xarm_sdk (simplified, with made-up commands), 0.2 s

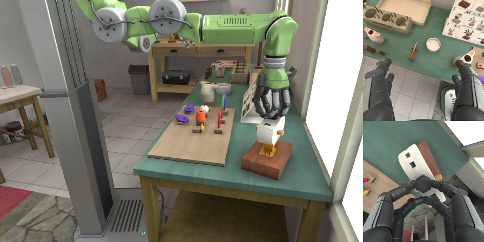R 646 -295 183, 1 0 -100, 47 -88 0, 23, tips 19 -20 146, 18 20 146, -18 5 141, -18 -5 141. L 409 551 300, 57 2 -82, 4 -100 0, 126, tips 18 74 147, 18 -74 147, -18 -74 147, -18 74 147. Base. Camera 399 -1003 490, -4 91 -41, 100 2 -4
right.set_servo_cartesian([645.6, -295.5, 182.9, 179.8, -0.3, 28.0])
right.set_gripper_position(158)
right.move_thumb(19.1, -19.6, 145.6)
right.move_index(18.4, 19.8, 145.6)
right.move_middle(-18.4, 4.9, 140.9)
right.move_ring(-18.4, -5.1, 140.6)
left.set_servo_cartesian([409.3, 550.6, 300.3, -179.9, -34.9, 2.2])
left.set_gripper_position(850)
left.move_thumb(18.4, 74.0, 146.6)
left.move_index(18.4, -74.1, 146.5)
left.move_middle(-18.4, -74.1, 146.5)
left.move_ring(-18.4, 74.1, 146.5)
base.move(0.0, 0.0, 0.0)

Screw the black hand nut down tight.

right.set_servo_cartesian([645.8, -295.5, 183.2, 179.8, -0.3, 27.9])
right.set_gripper_position(57)
right.move_thumb(18.0, 5.5, 134.6)
right.move_index(17.4, -16.1, 126.6)
right.move_middle(-18.4, -14.1, 129.9)
right.move_ring(-18.4, 13.9, 129.6)
left.set_servo_cartesian([409.3, 550.8, 300.2, -179.9, -35.0, 2.2])
base.move(-0.2, 0.0, 0.0)
